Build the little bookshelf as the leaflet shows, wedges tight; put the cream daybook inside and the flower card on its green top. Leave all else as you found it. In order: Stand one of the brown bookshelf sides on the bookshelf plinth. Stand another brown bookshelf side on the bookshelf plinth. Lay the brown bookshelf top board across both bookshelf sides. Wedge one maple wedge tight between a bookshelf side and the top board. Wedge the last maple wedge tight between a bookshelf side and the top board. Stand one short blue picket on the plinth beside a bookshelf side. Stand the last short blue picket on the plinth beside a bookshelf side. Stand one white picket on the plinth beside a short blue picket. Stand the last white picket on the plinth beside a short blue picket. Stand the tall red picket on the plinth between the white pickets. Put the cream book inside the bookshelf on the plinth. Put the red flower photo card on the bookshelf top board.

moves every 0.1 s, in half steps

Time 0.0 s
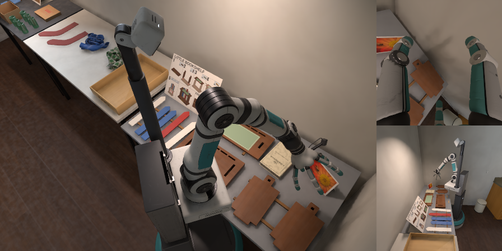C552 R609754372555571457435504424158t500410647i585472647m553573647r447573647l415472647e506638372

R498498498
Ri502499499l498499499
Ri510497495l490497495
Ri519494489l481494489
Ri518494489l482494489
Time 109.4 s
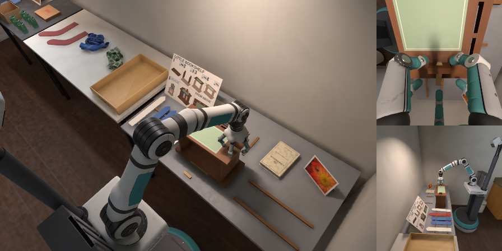C552 R531761418500600500599500488079t500452647i545486646m528539646r472538646l454485646e460653361

R500516498
R500506498
hold
hold
R498500498t500502500i499500500m499499500r501499500l501500500
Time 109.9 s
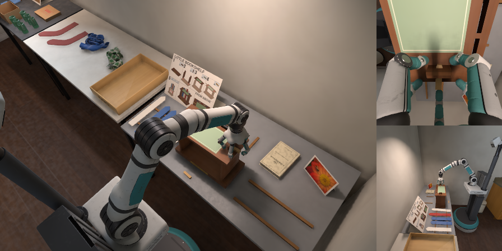C552 R531764418500600500599500488079t500452647i545486646m528539646r472538646l454485646e460654361

Rt500505500i496501500m497496500r503496500l504502500
Rt500508500i492502500m495493500r505494500l508503500
R498498500t500510500i490503500m494491500r506492500l510503500
R496498500t500511500i489503500m493491500r506491500l511503500
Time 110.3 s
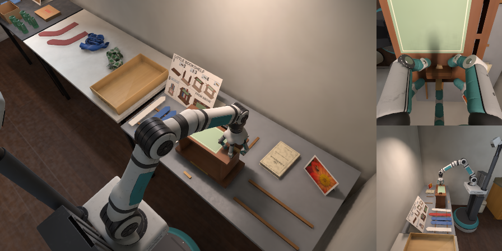C552 R531764418500600500599500488065t500460647i539487646m524533646r476533646l461487646e460654361

Rt500511500i490504500m493491500r506491500l511503500
R498500500t500511500i489504500m493491500r506491500l511504500
R498500500i489504500m494491500r507491500l511504500
Rt500503498i496501498m498496498r502497498l504501498
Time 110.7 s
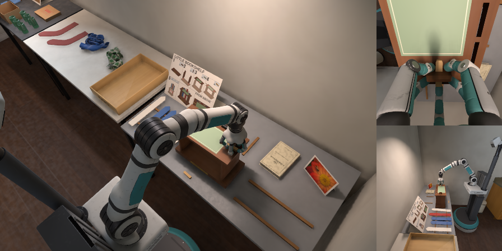C552 R530764419500600500599500488040t500472647i527491647m516523647r483523646l473491647e460654362

R496498498t500508495i488504493m493489493r507490493l512504493
R496498500t500514492i482506488m489485488r511484488l517506489
Rt500514493i482507489m489485489r512483489l517506490
R498498500t500513493i482507489r514481487l512503493
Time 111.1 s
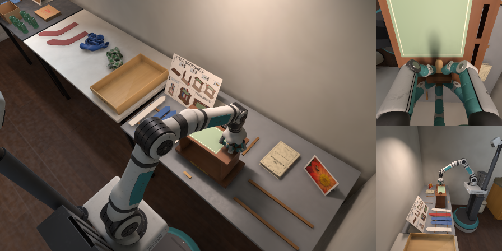C552 R529764419500600500599500488025t500477644i521492643m507511638r485521644l486497639e460654362

Rt500513493m499495498l506500497
R498498500
Ri484508490
R498498498r513481487
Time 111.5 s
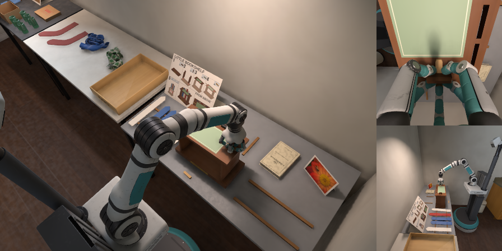C552 R529764420500600500599500488024t500477644i521492643m507511638r485521644l487496639e460654362

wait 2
Rt500506496i492504495m500498499r507490494l503500498
Rt500499500i499500500m500499500r500500501l501500500
Ri501500500m500501500r500501500l499500500
Rm501501500r500501500
Rt500500499m501501500r500500499l499499500
Rt500499499i501500499m501501500r499500499l499499500
Rm501501500l498499500
Rm502501500
Rt500500501
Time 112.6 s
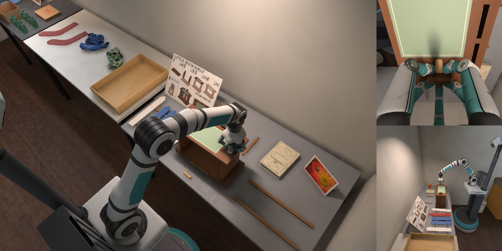C552 R529764420500600500599500488030t500474643i524491643m508513638r483522644l484496639e460654362

Rm501500500
R500494498i500501500
R500486498l501500500
R500474498
R498458498
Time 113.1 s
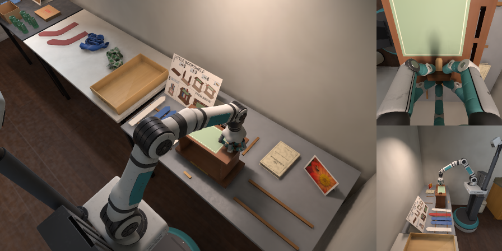C552 R529762420500600500599500488030t500474644i524491643m509513638r483522644l484496639e459653361

R498450498r501500500
R500448498t500499500i500500501m502503502r500500501l496498502
R500456498t500497501i503499502m506508505r499502502l491497505
R500470496t500496502i505499503m507510507r498503502l489496506
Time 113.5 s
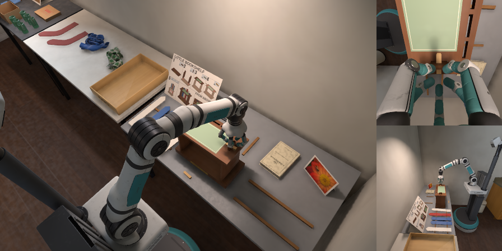C552 R529751420500600500599500488033t500473644i525492644m511516640r483523645l481495641e456651359

R500482498t500496502m507509506l490496505
Rt500497501i504499502r499502501l493497503
Rm503503502
Rm502502501
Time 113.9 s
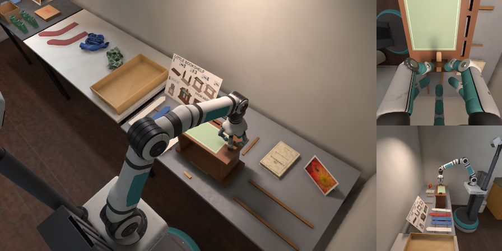C552 R529749420500600500599500488046t500469646i530490646m518525646r482525646l471491646e456650359

Rt500499500
R498496496t500503500i497501500m499498500r501498500l502501501
R500490496t500502500i497501499m498496499r502497499l502501500
R500482498t500508497i488504495m492489495r507490495l511503496
R498472498500500498500t500501500i499500500m499499500r501499500l501500500
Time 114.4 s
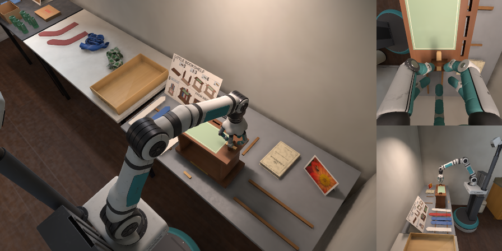C552 R529747420500600500599500488038t500472646i526492645m516521645r484522645l474492646e455650358

R492466496504500494500t500503499i497501499m498497499r502498499l504501499
R484464496510500490500t500506498i492503497m495493497r505494497l509503496
R474466493516500484500t500498501i502499501m501502501r498502501l498500501
R462472491522502476500t500501500i497501500m498498499r501498500l503501499
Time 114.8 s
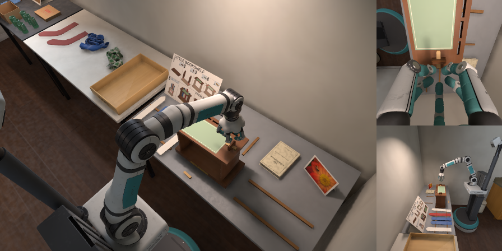C552 R526740420508599507599493488027t500477644i520494643m512516643r488517643l481494643e448645352

R446484489531502471500t500495502i507498503m505507503r496505503l493498503
R434498487535502467500r498503502l495498502
R424514484537504469500
R416528482535502475500t500499501
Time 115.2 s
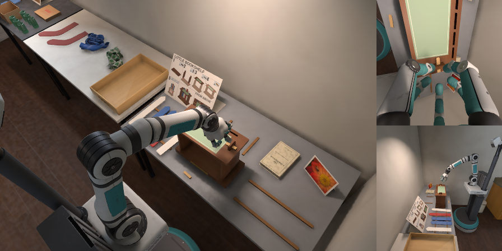C552 R513740418531590530595474482038t500472646i526492646m516522646r484522646l474492646e428637337

R410542480528502483500
R408556478520502492500
R412568478512500502500
R420578480500500512500
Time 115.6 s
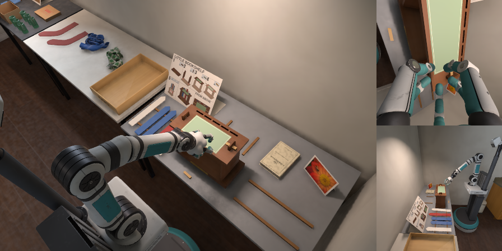C552 R493751414538582544592470476039t500472647i526492646m516523646r484522646l474491646e418636328

R430588485490502518500
R440596491484500522500
R448602495482500524500
R454606499478502524500
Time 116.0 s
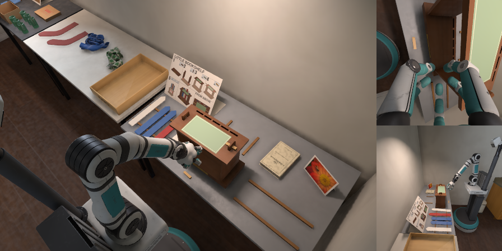C552 R479773412525590534596482478039t500472647i526492646m516523646r484522646l474491646e426637338

R462608503476502522500
R470612507474500521500
R474612511474500521500
R480606514476502518500
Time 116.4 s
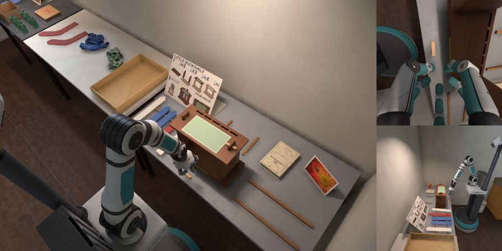C552 R472798413510598515598493479039t500472647i526492646m516523646r484522646l474491646e440646363

R488596514480502514500
R494584512484500512500
R498568512490500510500
R502550510494500506500
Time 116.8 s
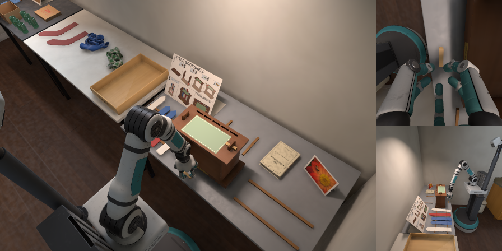C552 R470817416501600502598500479039t500472647i526492646m516523646r484522646l474491646e449661381

R504532508
R506516504500500500500
R504508500
R502502500
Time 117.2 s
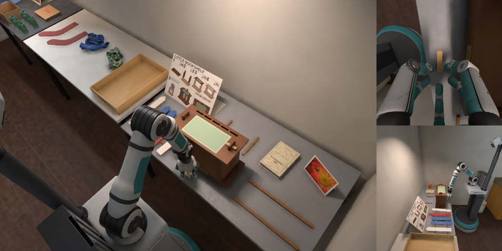C552 R470823418500600500598500479039t500472647i526492646m516523646r484522646l474491646e451665385

hold
hold
R500506498
R502514496
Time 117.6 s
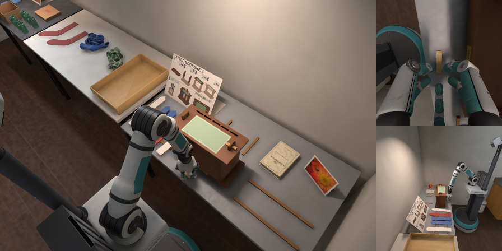C552 R470824418500600500598500479039t500472647i526492646m516523646r484522646l474491646e452666385

R502528496500498500500
R502536496
R500536496
R500530498
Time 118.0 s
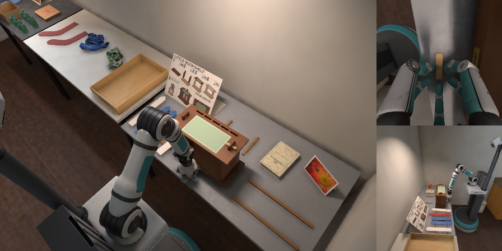C552 R471832418500600500598500479039t500472647i526492646m516523646r484522646l474491646e454672389

R500520498
R500510496
hold
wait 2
Rt500504500i498500501m498498501r501498501l503501501
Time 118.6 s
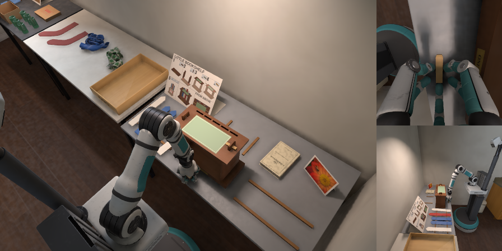C552 R471834418500600500598500479039t500472647i526492646m516523646r484522646l474491646e455674390

R500500498t500507500i495502501m496495501r503495501l506502501
Rt500510500i491503500m494492500r506492500l509503500
Rt500511500i489503500m494491500r507491500l511504500
Rt500500499i499500499m493490499r507491499l511504499
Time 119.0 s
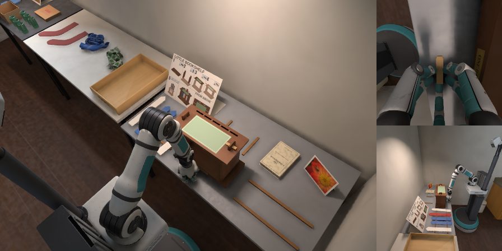C552 R471834418500600500598500480024t500480648i522494648m512516647r488516648l481494647e455674390

Rt500505496i491501495m496494496r505494495l506502496
Rt500511493i483503490m493491491r509488490l511503491
Rt500516491i478505487m491488488r509487488l514505488
R500494498i480502489m491490491r508489491l513505491
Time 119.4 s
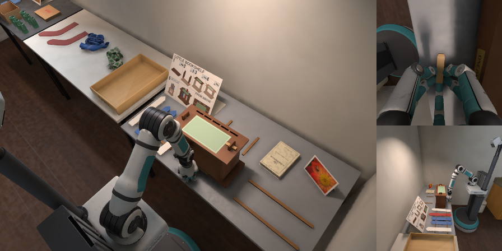C552 R471834418500600500598500480013t500482645i518499644m509510643r492511644l489494643e455674390

R500488498t500513493i483497492l510506493
R500480498i483494492r506493495l509509493
R500472498i484493492r505495496l508510493
R500472498i483492492m493490492r504497497l508511493
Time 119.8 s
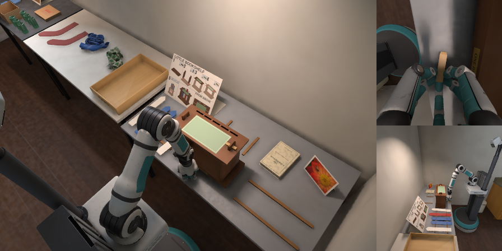C552 R471830418500600500598500480010t500484645i517501644m508511643r494508641l490494642e454671389

R500480498
R500488498t500512493i482491492r504497498
hold
Ri481489491l509510493
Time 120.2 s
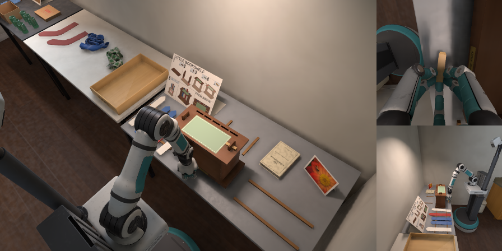C552 R471828418500600500598500480010t500484644i517500644m508510643r494509642l489495643e453669387

hold
hold
R498494496
R496488494
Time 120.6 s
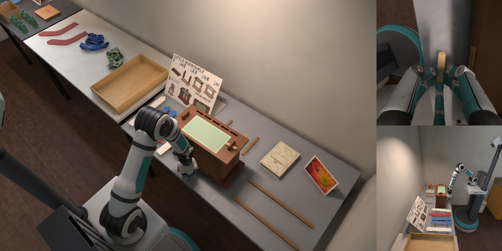C552 R471827418500600500598500480010t500484644i517500644m509510643r495509642l489495643e453669387

R490478494502494498500
R484470498506488496500
R478458504512480494500t501512493i480489490m492490493r502496498l508510493
R472450509516472490500
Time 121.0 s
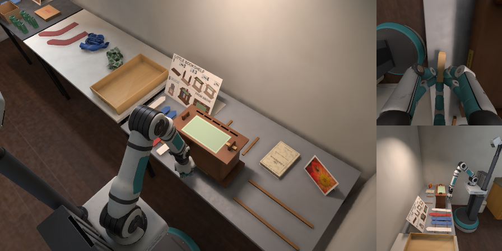C552 R467821418503600505599498488011t500484645i517500644m509511643r495509642l489496643e449663383

R466444521520460486500
R463442529522452482500
R461440535524446480500
R459438541524442476500t501513492m491490492
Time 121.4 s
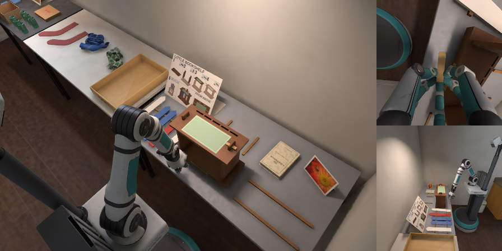C552 R460808425510597524596484522011t500484645i517500644m509511643r495509642l489496643e439653376

R457438543525442474500
R457440543523442472500
R457440543519442470500
R459438545517440470500
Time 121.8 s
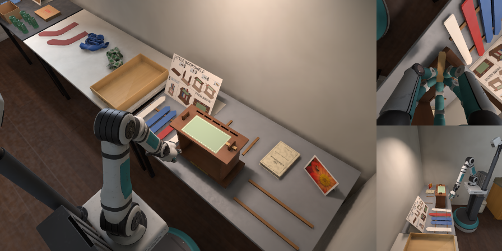C552 R451795436515588545572460556011t500484645i517500644m509511643r494509642l488496643e430646368

R461438545515440470500
R463438545511442468500t501513492r501497498l508510494
R465438547505442466500t501514492
R467440549501442466500t501514492
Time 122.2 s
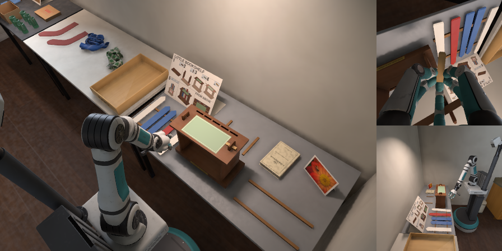C552 R442781447512581557529442576011t500484645i517500644m509511643r494509642l488496643e425642360

R471442549497442466500t501514491
R477444550493442466500
R485448550487444468500
R491454548485448470500
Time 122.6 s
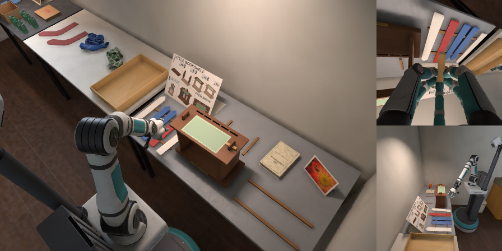C552 R437769458509582556479446582011t500484644i517500644m509511643r494509642l488497643e422641357

R497458548483446472500t501514491m491491493r501497499l510507493
R503460550477444474500t501514491m492492494r506490492l510503494
R515464550473444473500t501515491i482489492m495496497l513498493
R525470551472442475500
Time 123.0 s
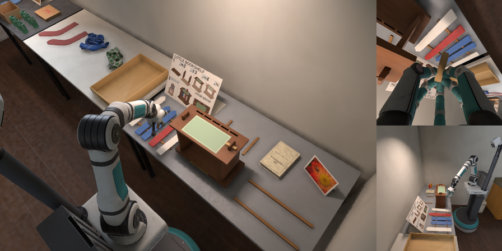C552 R438761469505590544437469571010t500482645i516500643m505509642r496510642l488500643e423643362

R533476549470442479500t501516490i483489492m497497498r504491494l511500493
R537480545468444483500t501516490r504490493l511502492
R543484543466444487500
R549490539468444491500
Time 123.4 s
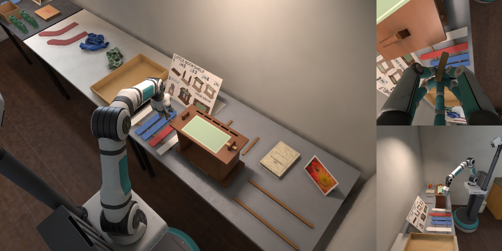C552 R446757480502597522409493541010t500481645i516500644m506508642r496510642l489500642e427650376

R547498531472450495500t501517490m497498499l512502492
R544506523476458498500
R534512515480468500500
R528518509486478500500t501517490i484489492m498499499l512503491
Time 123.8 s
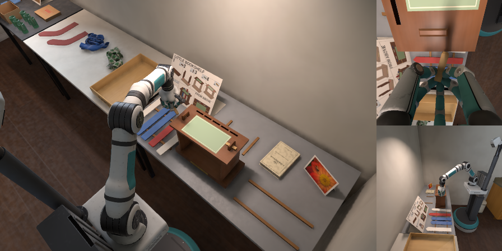C552 R455759485500600503401499510010t500481645i516500644m506508642r496510642l489500642e433662389

R520520500494488500500t501515491i486489493m499501500r503491494l511502492
R510518496498494500500t500512494i490490496m501503501r500495498l506498497
R504512494
R502508496
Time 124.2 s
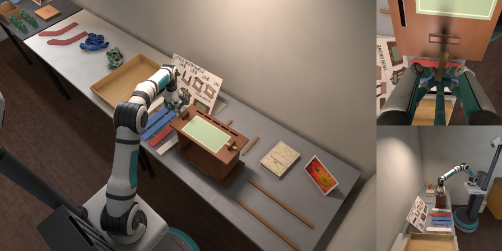C552 R458763485499600500400499504011t500481645i516499644m506511643r496509641l489499642e435666392

R502504496t500514493i490491497m497494496l505500498
hold
Rl506499497
Rt500513493m498498499
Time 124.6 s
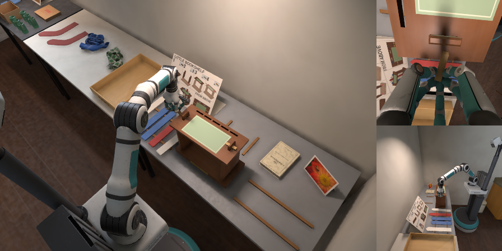C552 R459764485500600500400500504010t500481646i517499644m506509642r496509642l488499643e435666392

hold
R500498496500496500500
R500498494500492500500
R500498490500486498500t500513492m498498498l506500496
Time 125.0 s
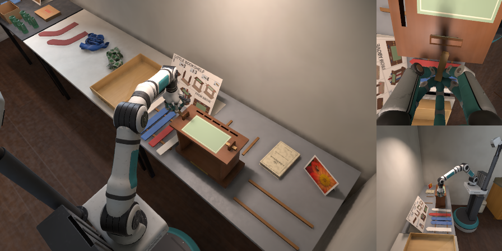C552 R459764485500600499400500500010t500481646i517499644m506509642r496509642l488499643e435666392

R500500488500482498500
R500500490500482500500
R502498490498484500500
R506498490500490500500
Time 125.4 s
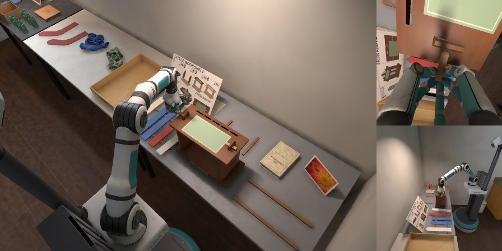C552 R459764483501600499401500487010t500481645i517499644m506509642r496509642l488499642e435665391

R508498488500496500500t500513493i491491497m498497498l507501496
R508498488
R508498490
R508498490
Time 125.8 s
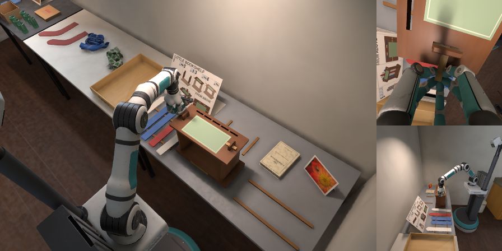C552 R461764481501600499401500486010t500481645i517499644m506509642r496509642l488499642e435664390

R508498490
R508498488l506499497
R508498488
R506498490i490491497m497497497r501495497l507499496
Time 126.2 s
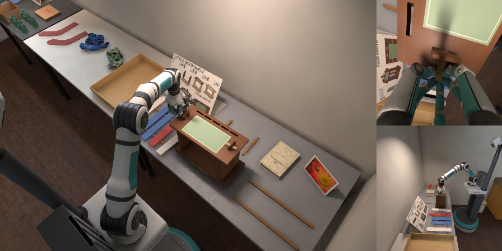C552 R463764480501600499401500486010t500481646i517499644m506509642r496509642l488499642e436663389

R504498492t500515492i488491496m495495496r502493496l509500495
Rt500516491i486490495m494493495r504492495l511500494
R502498496i485490494m494493494r504491494l512501493
hold
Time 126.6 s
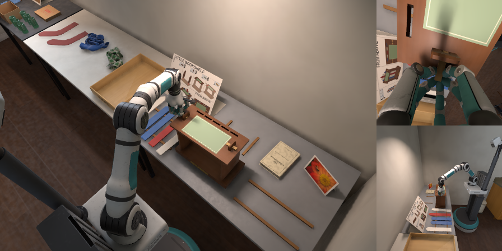C552 R463764479501600499401500486009t500481646i516499644m505509642r497508641l489499642e436663389

Rt500515491i487491495m495495495r503494496l510500494
Rt500510495i493494498m498499499r500498499l505499498
Rt500504498i497498499m499499499r500499499l502500499
R498498498t500499500i500499500m500499500r500499500l499500500
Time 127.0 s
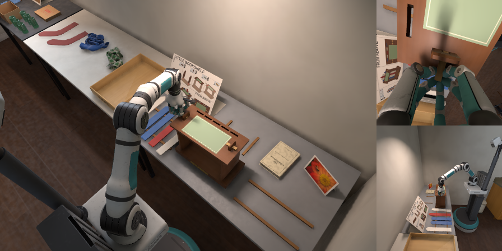C552 R463764479501600499401500486011t500480646i517499644m506509642r496509641l488499642e436663389

Ri500499500m500500499r500500499
R498498498i501499500r499500500l499500500
R498494498t500500499m501501500r499501500l499500500
R498490498t500498500i502498500m502502500r498502500l498499500
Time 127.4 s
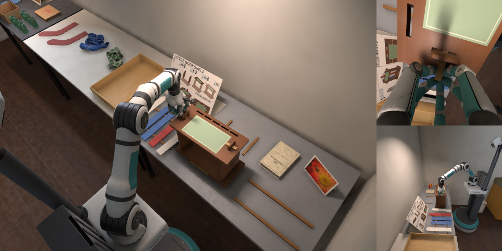C552 R463764480501600498401500486014t500478646i519499645m507510642r495510641l486498643e436663389

R500482498t500494500i506495501m507507502r493507502l493497501
R500476498502504500500t500489500i512492501m510512503r489512503l487494502
R504472496502516500500t500487500i515491501m511515503r487515504l484493503
R510472490500524500500t500488500i514493501m511515503r487515503l484493503
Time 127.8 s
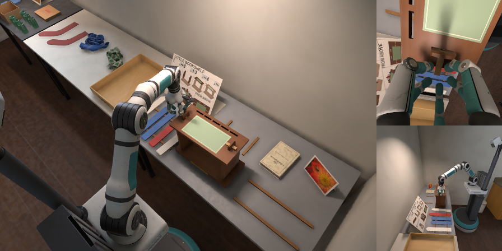C552 R463759479501600499400501494043t500466646i530491646m517522645r484522645l473492645e436662388

R516476486500528500500t500489500i512495501m509513502r489513502l485494502
R518478486502528502500t500490500i511496501m508512501r491512501l486495501
R520482482502518502500t500490501i510496501m507510501r493510501l488496501
R520488478500508500500t500494500i509497500m505507500l492497500
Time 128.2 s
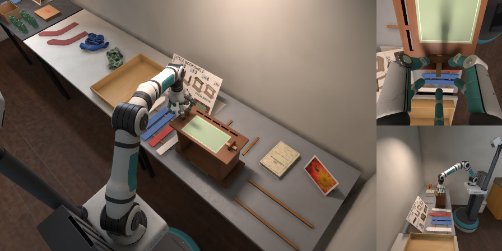C552 R467755477500600500401500510074t500454647i543486647m526536647r474536646l458487647e437659385

R516494482500504500500t500497500i504498500r497504500
R510496488
R506498492
hold
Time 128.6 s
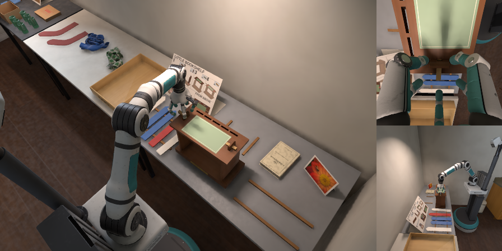C552 R469755475500600500401500512079t500452646i546485647m528539646r472539646l455485646e438658383

hold
R498502498
R498510498
R498520498
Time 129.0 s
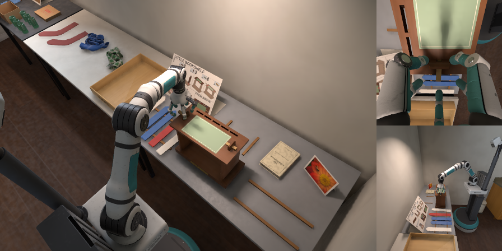C552 R469757475500600500401500512079t500452646i546485647m528539646r472539646l455485646e438659384

R498528498
R496528498
R498524498
R500516496502500498500
